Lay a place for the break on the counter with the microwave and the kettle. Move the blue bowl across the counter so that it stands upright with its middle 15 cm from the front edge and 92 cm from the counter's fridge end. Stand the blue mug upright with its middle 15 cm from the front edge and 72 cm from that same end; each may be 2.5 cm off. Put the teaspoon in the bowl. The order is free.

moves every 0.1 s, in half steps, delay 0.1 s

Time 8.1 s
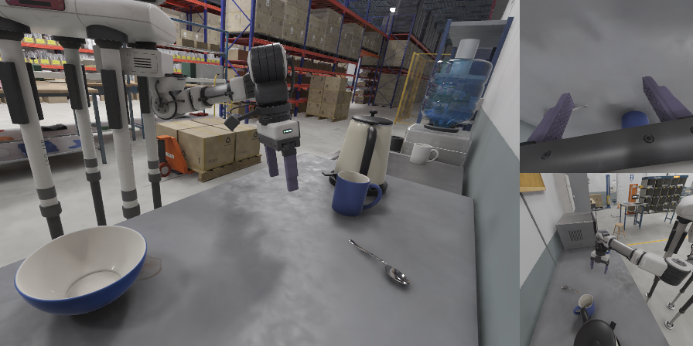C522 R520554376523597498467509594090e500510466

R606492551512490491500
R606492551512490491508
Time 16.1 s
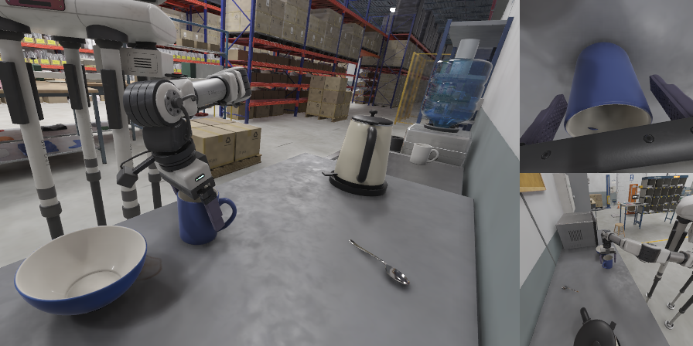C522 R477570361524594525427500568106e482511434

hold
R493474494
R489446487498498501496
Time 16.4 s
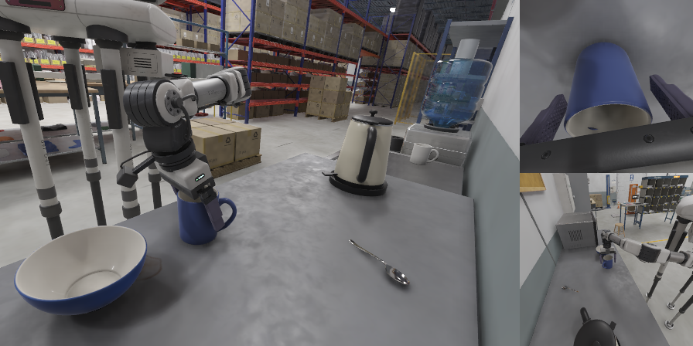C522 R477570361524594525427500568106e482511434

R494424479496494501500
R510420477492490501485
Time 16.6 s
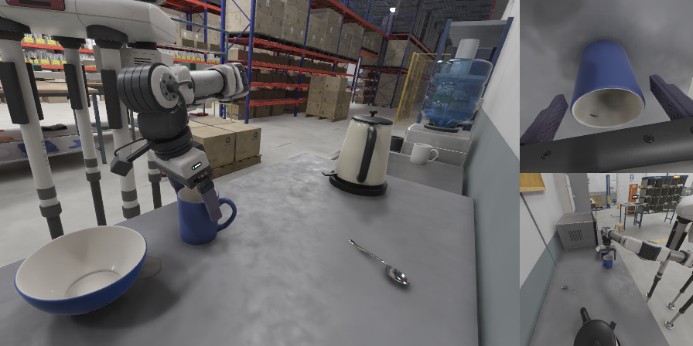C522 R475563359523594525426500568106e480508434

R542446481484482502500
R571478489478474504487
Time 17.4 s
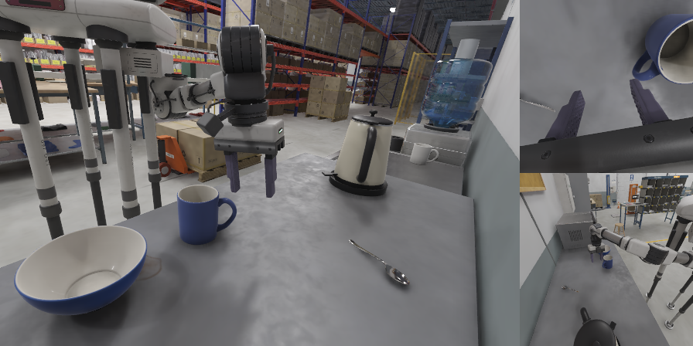C522 R504552355512599501407511534059e487506442

R587500492474472504500
R588506494475470503489
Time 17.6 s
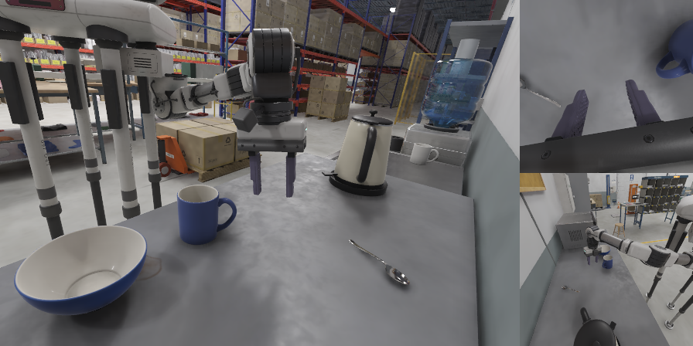C522 R513552354511599492403513523049e489507445

R590516493475470503500
R589522491474470504496
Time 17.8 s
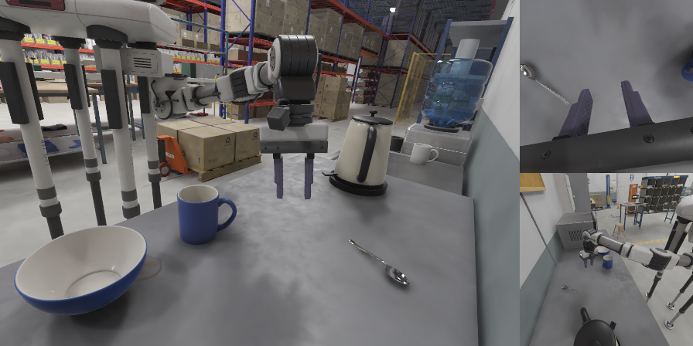C522 R525553353511598483401513508038e492510448

R590530493474472504500
R590536495474470504500
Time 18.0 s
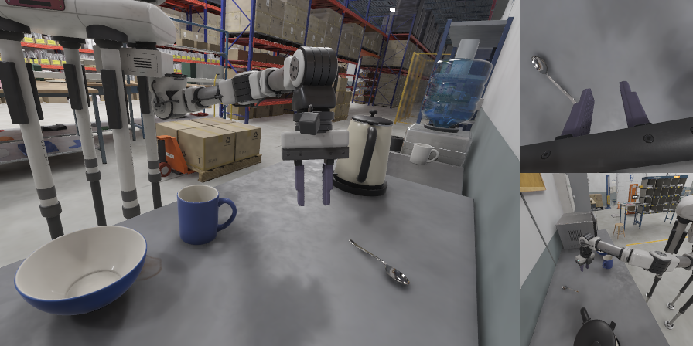C522 R532556352512597477401512499034e493512448

R590548493474470506500
R591554492474470506500
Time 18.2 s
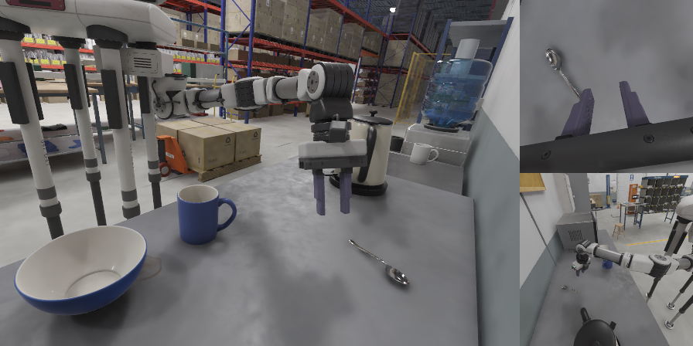C522 R541560352513594469401509487034e494516450

R590562493475472503500
R583564493477474502500
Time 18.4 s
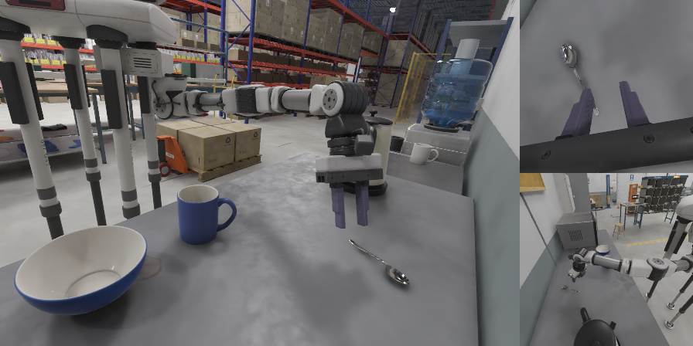C522 R553568351515591461404504473034e495523449

R564554494481478501500
R543540496487484501500
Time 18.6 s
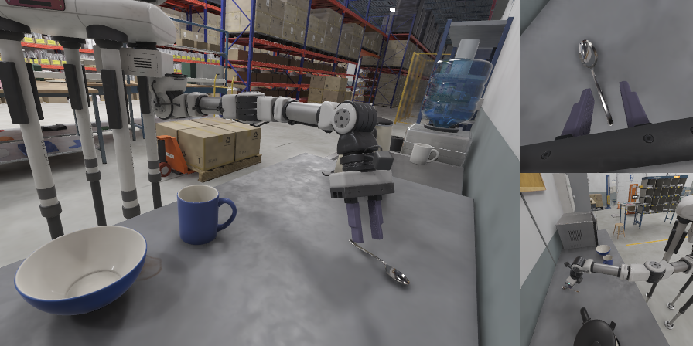C522 R561574350518588456406501465034e495528447

R521520498494492500500
hold
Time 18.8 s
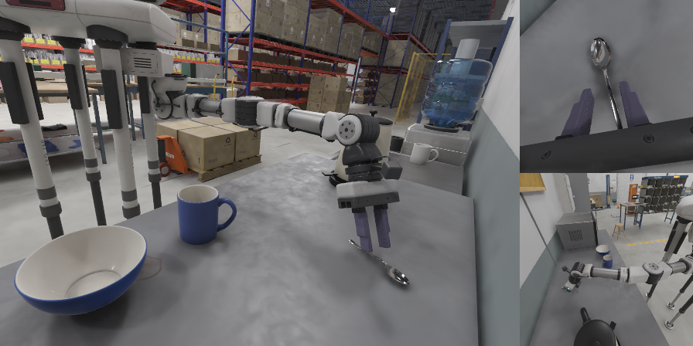C522 R563577350519587454408500462034e495530446

hold
hold
R499502498
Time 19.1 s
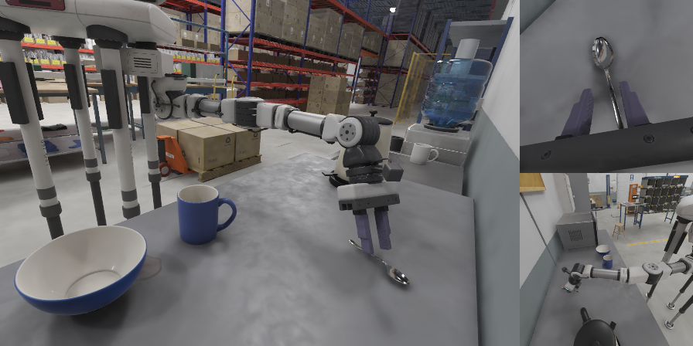C522 R563576350519587454408500462034e495530446

R499506496500498500500
R498508494
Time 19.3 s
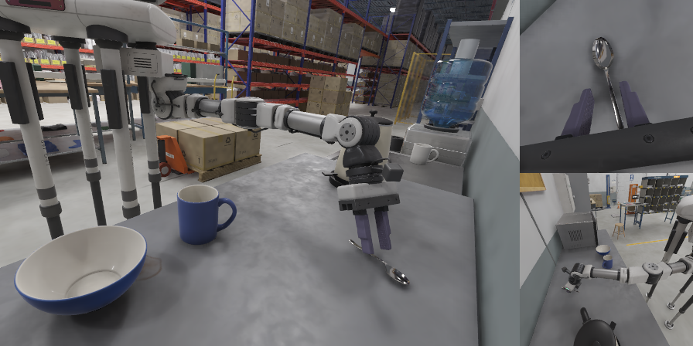C522 R563577350519587454408500462034e495530446

R496510495500496500500
R496510495
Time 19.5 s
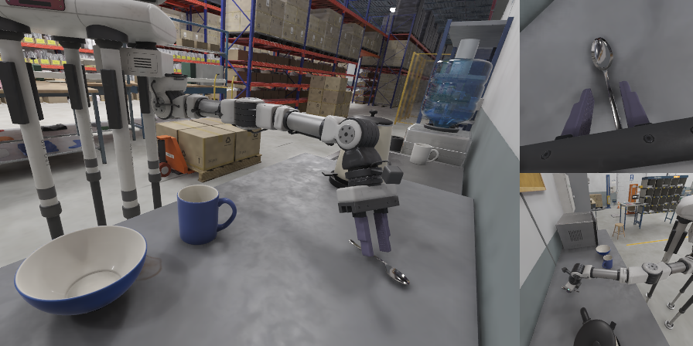C522 R563578349519587454408500461034e494530446

R497512499
R499512498
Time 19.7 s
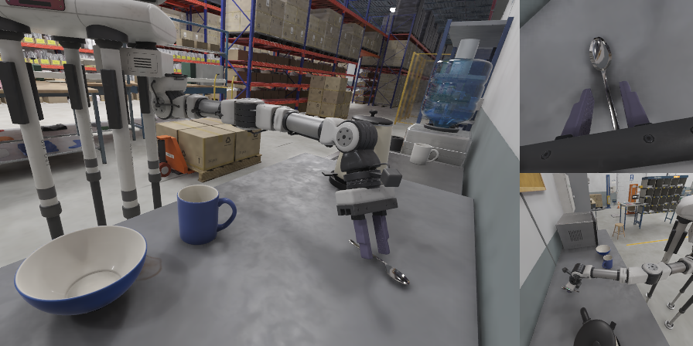C522 R563579349520587455408500460034e494531446

R500512500
R500512500
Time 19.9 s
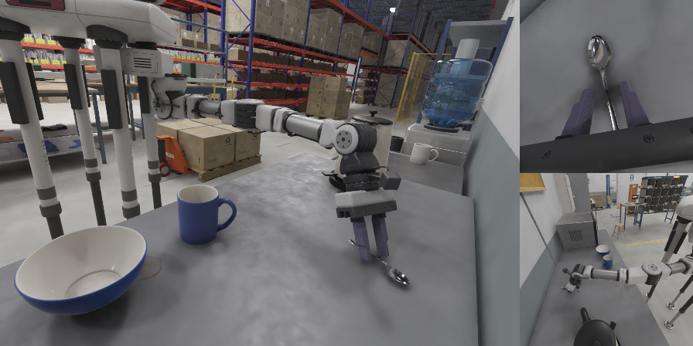C522 R563580349520587455408500460034e494531446

R500514500
R500500500
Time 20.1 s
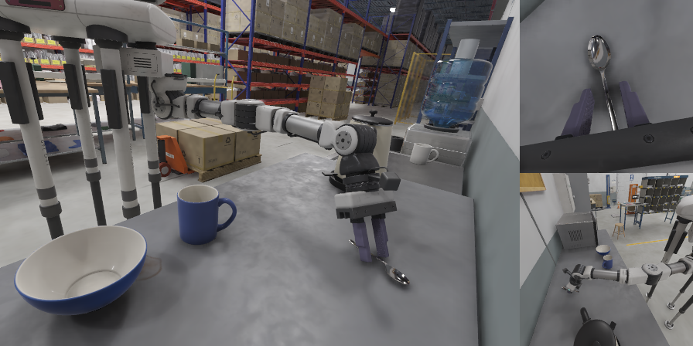C522 R563580349520586454408500460034e495531446

hold
hold
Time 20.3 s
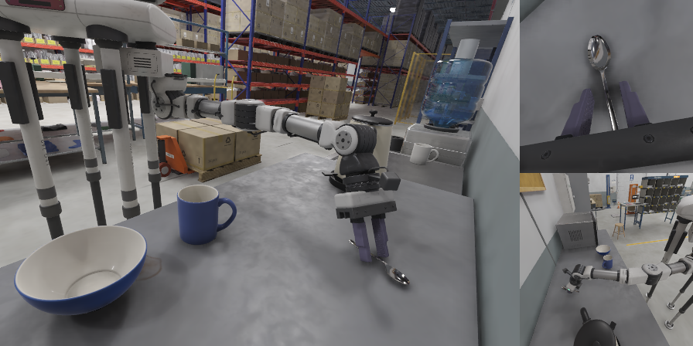C522 R563580349520587454408500460034e495532446

hold
hold
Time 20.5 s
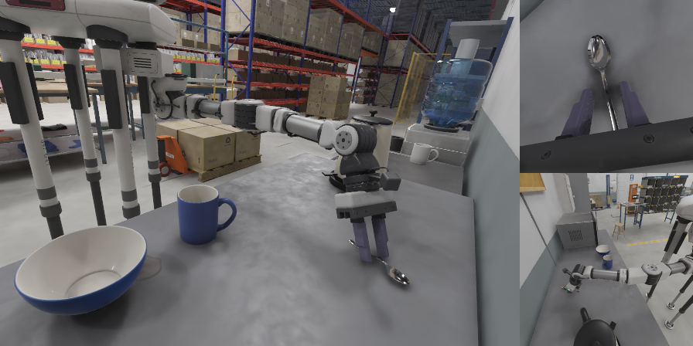C522 R563580349520587455408500460034e494531446

hold
R500500500500500500466
R500498500
hold
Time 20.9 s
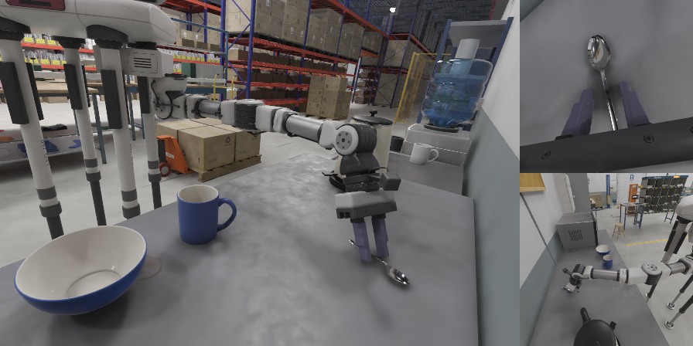C522 R563580349520587455408500460034e494531446

hold
hold
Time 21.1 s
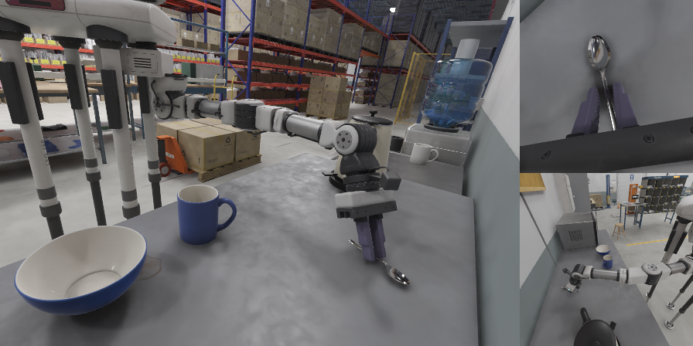C522 R563580349520587455408500460006e494531446

hold
hold
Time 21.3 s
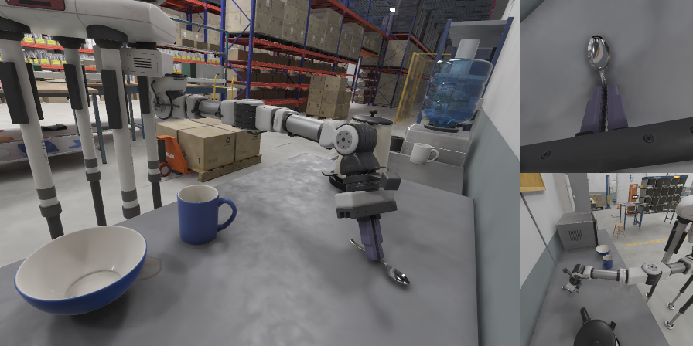C522 R563580349520587455408500460005e494531446

hold
R490478497
R474458495503502501500
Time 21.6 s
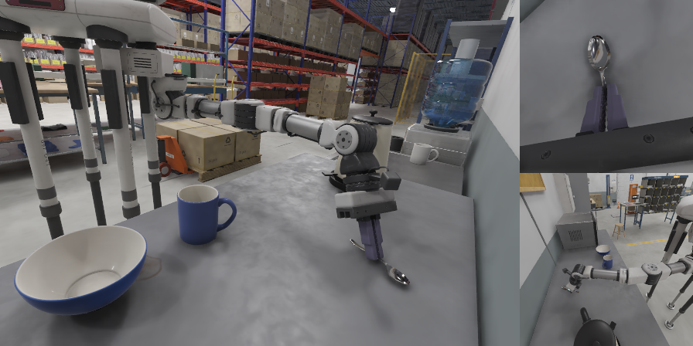C522 R562580349520587455408500460005e494531446

R443454490507504502500
R412466483512508504500
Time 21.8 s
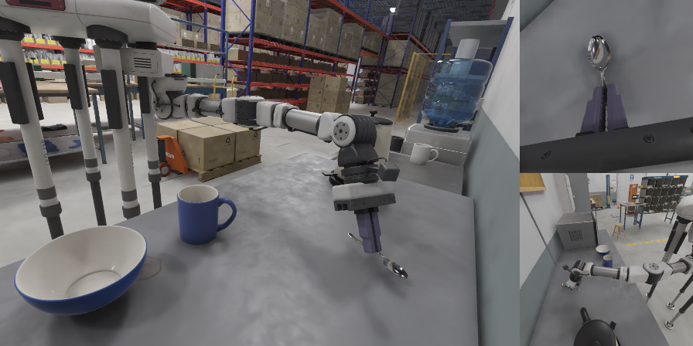C522 R559574348519587456408500460005e495529447

R395472479514508503500
R392474478515508505500
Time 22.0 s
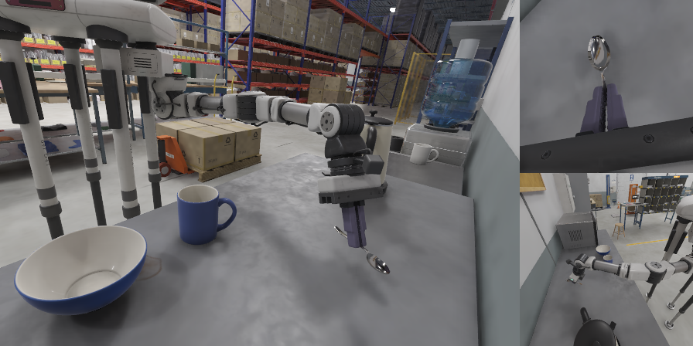C522 R549571346517590459407501463005e496525449

R391476480515510505500
R392476478515510505500
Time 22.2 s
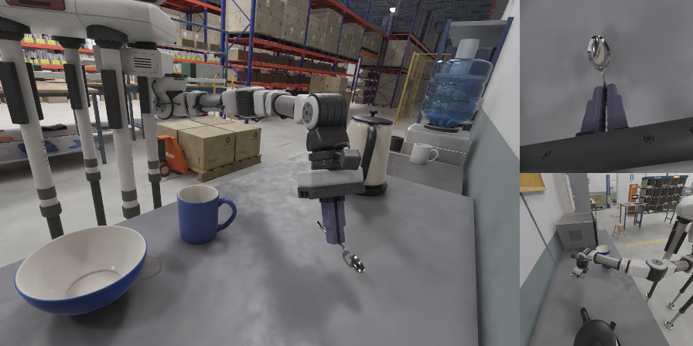C522 R535568343514592465406502467005e495521448

R392476478515510505500
R392474478514510503500
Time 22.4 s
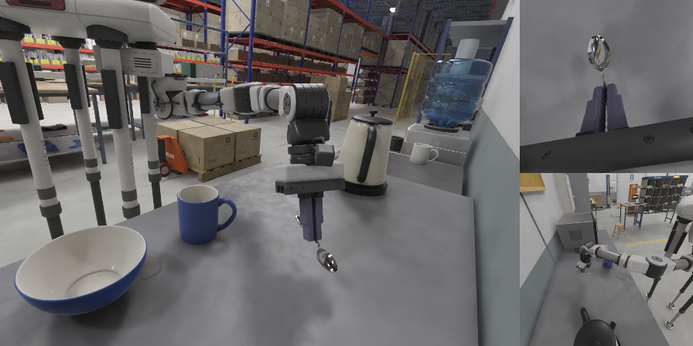C522 R523565341512594469405502470005e492518446

R393476480514510503500
R393474480515508505500
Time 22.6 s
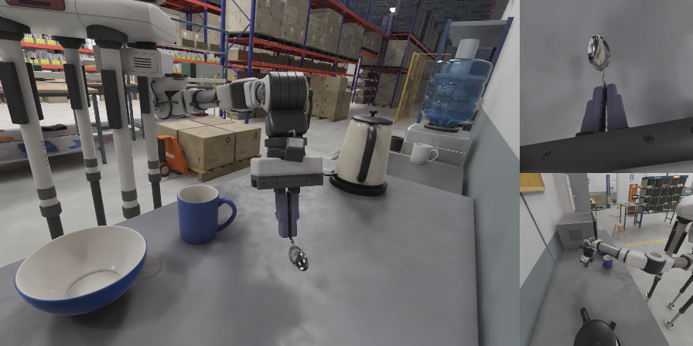C522 R515563339510596472404503473005e491517444

R392476478515508505500
R392474478515510505500
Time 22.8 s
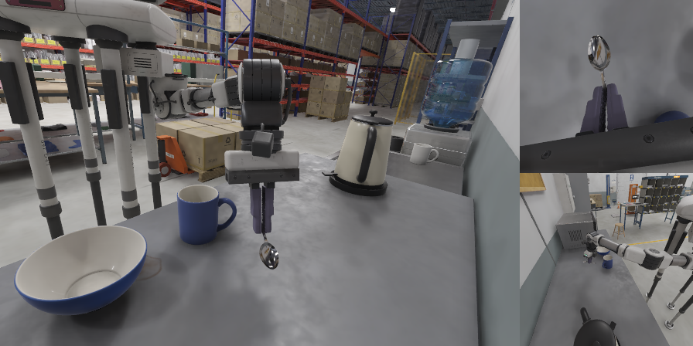C522 R504561337508597477403502476005e488514440

R393474480514510503500
R393474480514508503500
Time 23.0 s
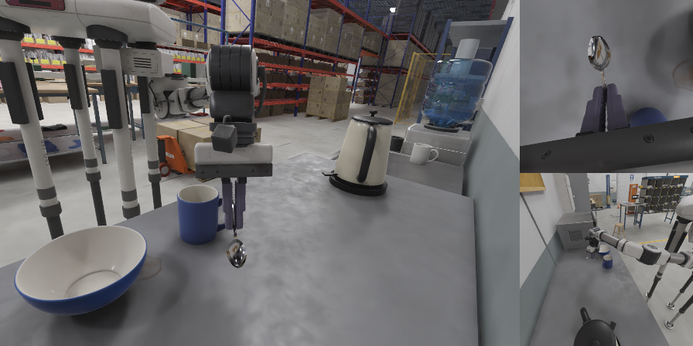C522 R492558335506598482402502480005e483512436

R393476480514508503500
R395474479515508505500
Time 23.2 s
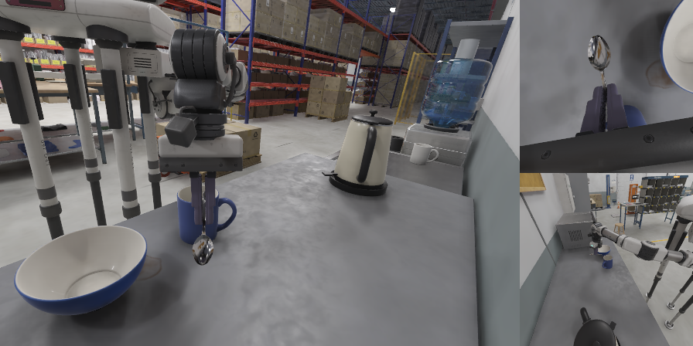C522 R481555333505599487402502483005e478511431

R393474480515510505500
R393474480514510503500
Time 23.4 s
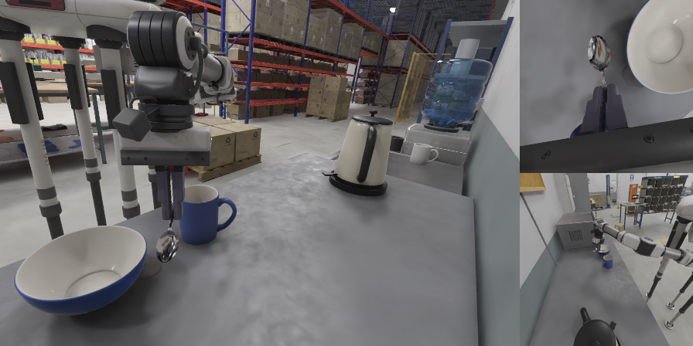C522 R470553330502600492401501486005e471509425

R396478481514510503500
R405484481514508503500
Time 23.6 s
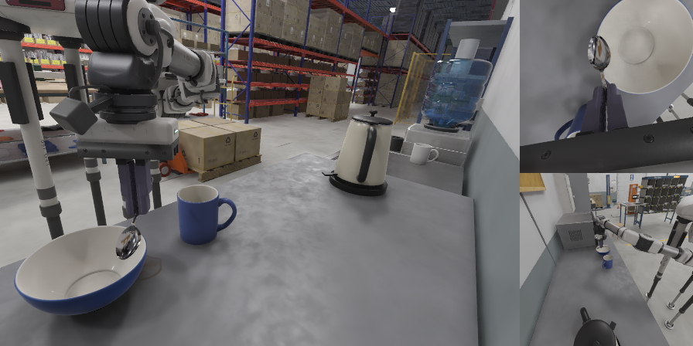C522 R456549328501600499400501491005e458509417

R433504488510506503500
R465522492
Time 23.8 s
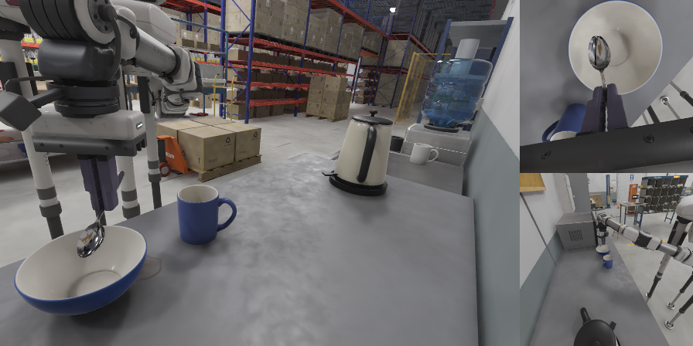C522 R449549326500600502400500492005e453509414

R490522497
hold
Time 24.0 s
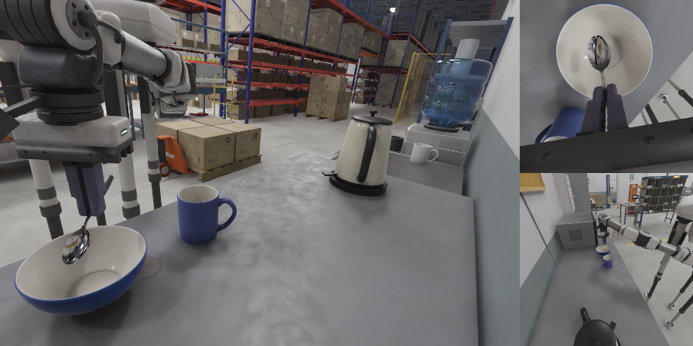C522 R447551326500600503400500493005e450510413

hold
hold
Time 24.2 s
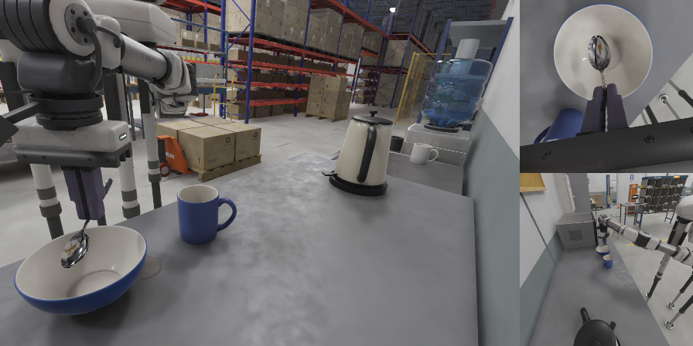C522 R446552326500600503400500493005e450511412

hold
hold
hold
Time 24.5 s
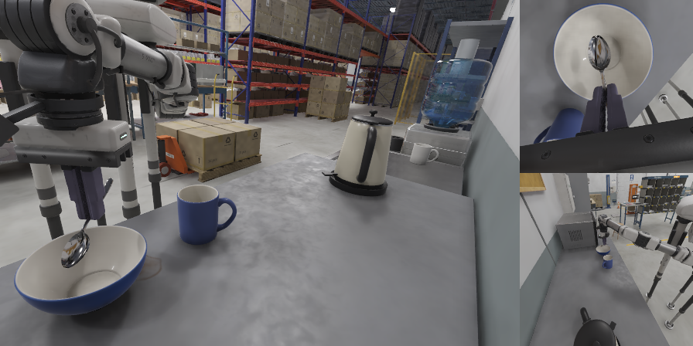C522 R447552326500600503400500493005e450511412

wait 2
R502526499
R502554499
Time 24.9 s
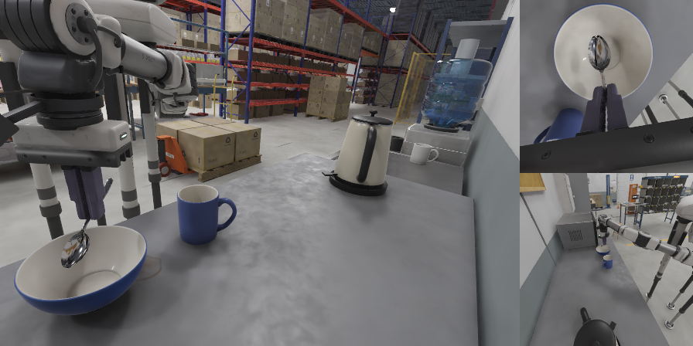C522 R447552326500600503400500493005e450511413

R503572501
R500570500
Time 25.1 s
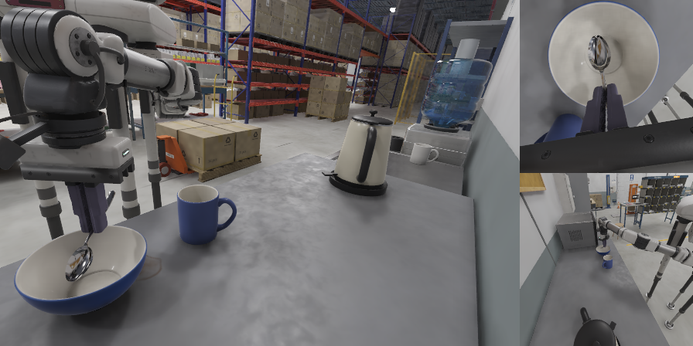C522 R447559326500600503400500493005e453513413

R500554500
R500534500
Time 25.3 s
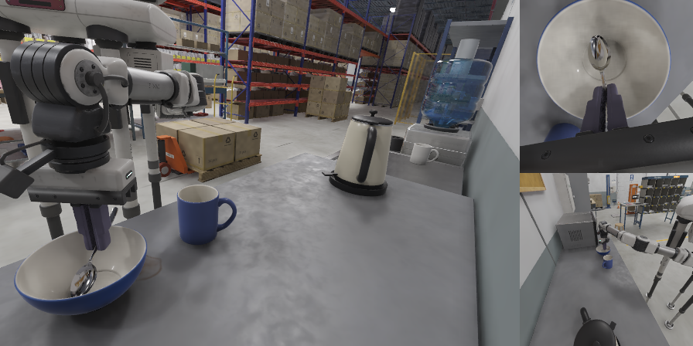C522 R447566326500600503400500493005e455516413

R500514500
hold
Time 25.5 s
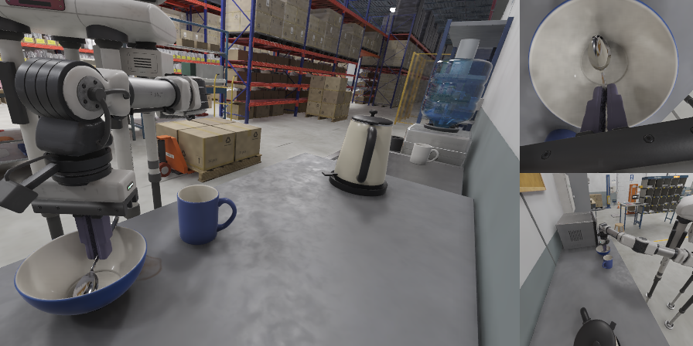C522 R447569326500600503400500493005e456518413

hold
hold
R502500499502500499515
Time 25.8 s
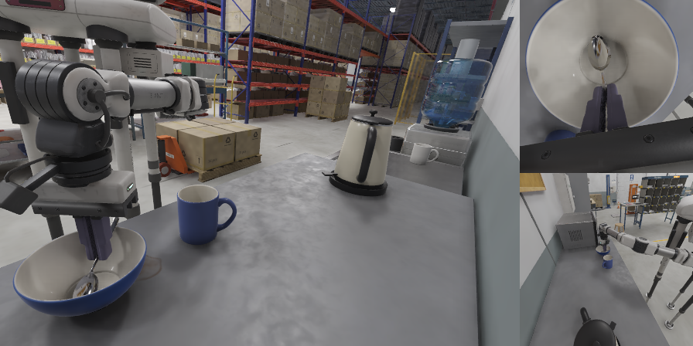C522 R447569326500600503400500493005e457518413

hold
R500500500500500500500
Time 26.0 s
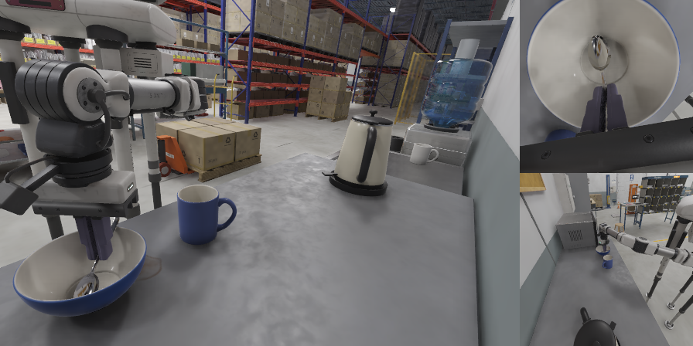C522 R447569326500600504400500493005e456518413

hold
hold
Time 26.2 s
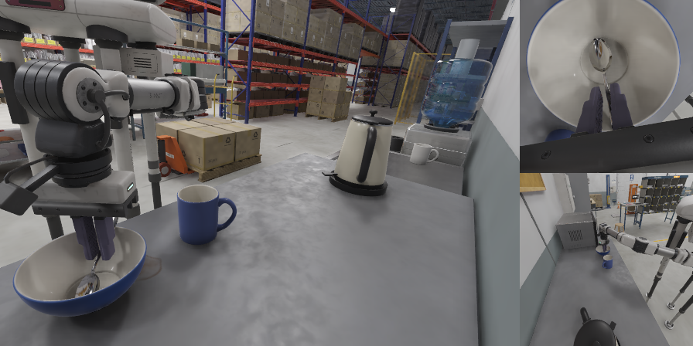C522 R447569326500600503400500493020e456518413

hold
hold
hold
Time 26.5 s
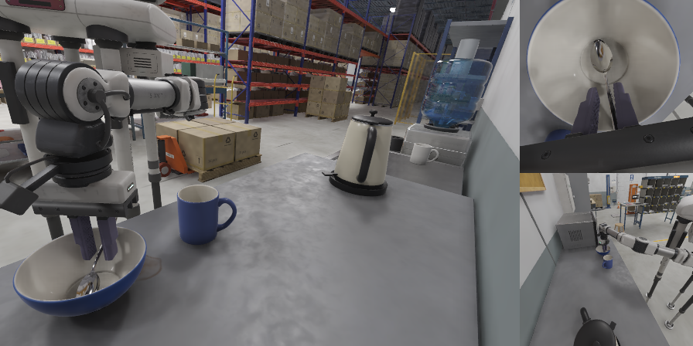C522 R447569326500600503400500493020e456518413

R498476501
R498446501500500500528
R493416505
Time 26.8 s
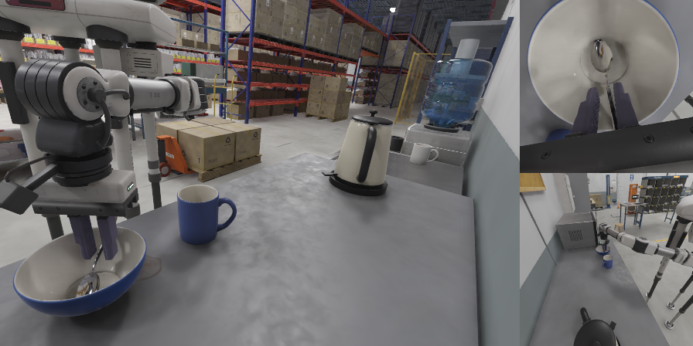C522 R447568326500600504400500493020e456518413

R487402511500500500540
R481398516500500500540
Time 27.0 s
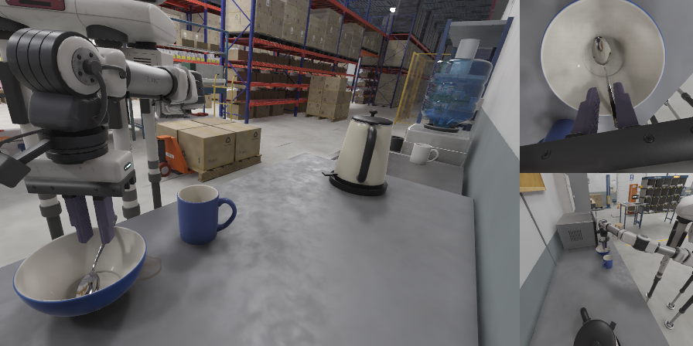C522 R446559326500600503400500493020e454514413

R477404518500500500540
R478426515500500500540
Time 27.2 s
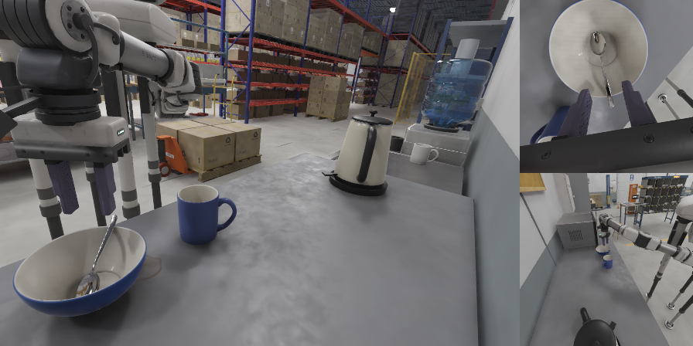C522 R445548328500600503400500493047e452508414

R485450512500500500540
R494476507502500499534
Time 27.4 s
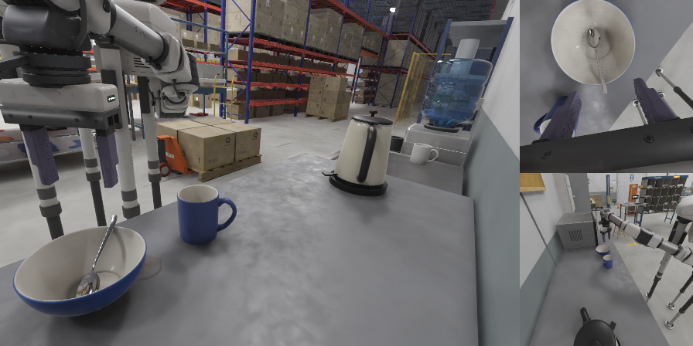C522 R442540329500600503400500493076e450504415

hold
hold
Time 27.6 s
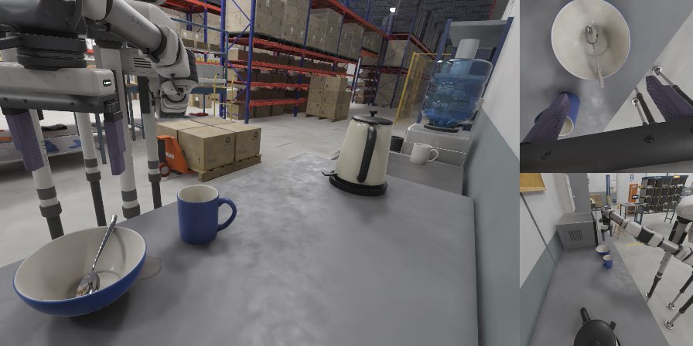C522 R441537330500600503400500493105e449503415

R500500500
hold
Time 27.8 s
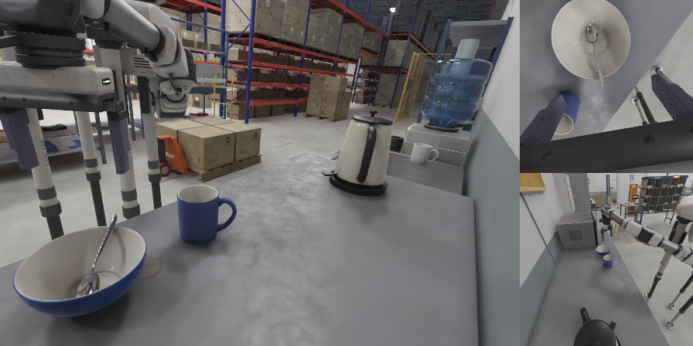C522 R441537330500600504400500493110e449503415

hold
hold
